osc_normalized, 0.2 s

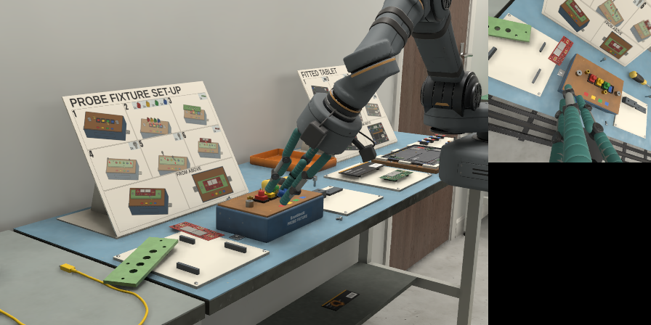R 312 540 107, 57 1 -82, 78 -33 54, 26. Base. Camera -339 1498 429, 59 -77 -23, -79 -61 1

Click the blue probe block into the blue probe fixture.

[0.058, -0.057, 0.055, 0.203, -0.279, -0.230, 0.66, 0.000, 0.000, 0.000]
